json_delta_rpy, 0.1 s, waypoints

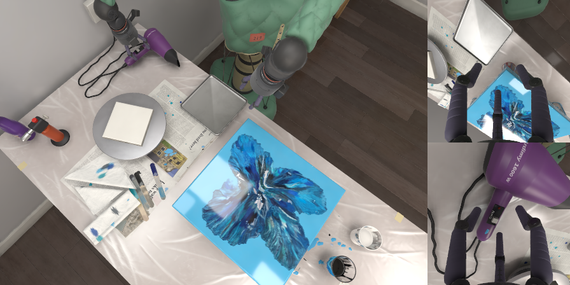R 181 -556 61, -12 17 -98, -8 98 18, 70. L 532 -142 229, -16 -17 -97, -35 93 -10, 70. Camera 926 -312 926, -33 4 -94, 9 100 1

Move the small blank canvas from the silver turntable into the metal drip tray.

{"right": {"position": {"x": 51.4, "y": -14.9, "z": 71.8}, "rotation": {"roll": 8.6, "pitch": 2.4, "yaw": -18.5}}, "left": {"position": {"x": 3.0, "y": -83.5, "z": -3.2}, "rotation": {"roll": -7.4, "pitch": 14.4, "yaw": 22.3}}}
